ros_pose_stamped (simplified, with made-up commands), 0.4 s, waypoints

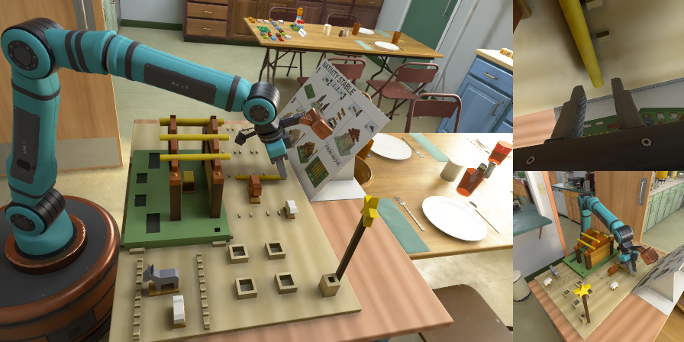R 856 -36 968, 40 9 -91, -20 98 0, 30. Base. Camera 735 -804 1530, 5 80 -60, 99 4 14
pose: {position: {x: 0.8564, y: -0.0356, z: 0.9682}, orientation: {x: -0.100, y: 0.973, z: 0.023, w: 0.206}}
gripper: {position: 0.0296}
base: {forward: 0.0000, left: 0.0000, turn_left: 0.000}

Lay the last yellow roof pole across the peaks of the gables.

pose: {position: {x: 0.8650, y: -0.0353, z: 0.9483}, orientation: {x: -0.102, y: 0.973, z: 0.024, w: 0.205}}
base: {forward: 0.0000, left: 0.0001, turn_left: 0.000}
